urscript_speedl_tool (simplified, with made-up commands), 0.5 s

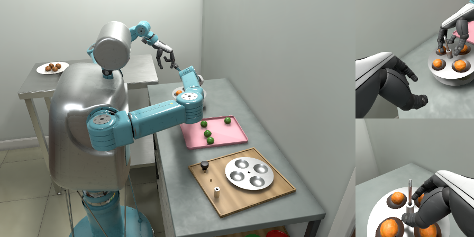R 49 685 1356, -35 79 51, 83 0 56, 21, tips 15 22 124, 15 73 126, 7 43 73. L -70 616 1478, 4 98 -20, -99 0 -16, 22, tips 15 -21 124, 15 -73 125, 6 -43 74. Base. Camera 793, -1 54 84, 100 2 0

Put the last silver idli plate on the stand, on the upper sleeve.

right: speedl(in_tool([0.010, -0.001, -0.026, 0.00, 0.00, 0.00]), a=5)
right: rq_move(199)
right: set_thumb([0.000, 0.000, 0.000])
right: set_index([0.000, 0.000, 0.000])
right: set_middle([0.000, 0.000, 0.000])
left: speedl(in_tool([0.016, -0.005, 0.000, 0.00, 0.00, -0.01]), a=5)
left: rq_move(196)
left: set_thumb([0.000, 0.000, 0.000])
left: set_index([0.000, 0.000, 0.000])
left: set_middle([0.000, 0.000, 0.000])
set_base([0.000, 0.000, 0.000])
